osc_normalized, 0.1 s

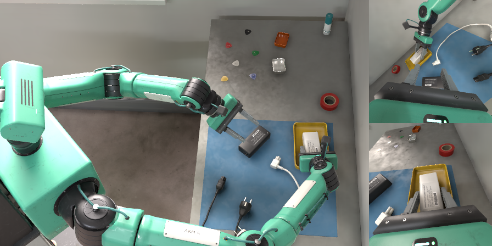R 773 -363 22, 49 62 -61, 79 -61 0, 55. L 612 -229 160, 39 -67 -63, -86 -2 -51, 56. Camera 11 -875 1627, 27 46 -85, 77 -63 -9

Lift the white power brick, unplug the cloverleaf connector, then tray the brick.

[0.002, -0.003, 0.000, 0.000, 0.000, 0.000, -0.23, 0.000, 0.000, 0.000, 0.000, 0.000, 0.000, -0.02]
